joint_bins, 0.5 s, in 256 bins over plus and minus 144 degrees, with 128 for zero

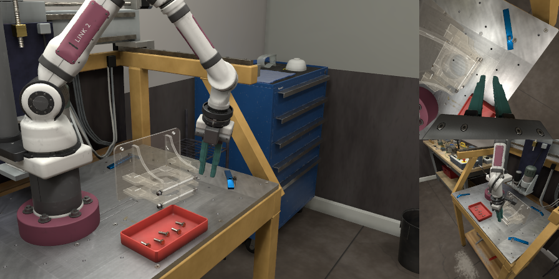R joints 43 30 114 6 49 86, 286 -195 86, 8 22 -97, 42 -89 -16, 17. Camera -449 -737 483, 76 56 -33, 59 -81 1

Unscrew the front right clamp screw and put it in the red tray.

117 135 114 115 131 133 53
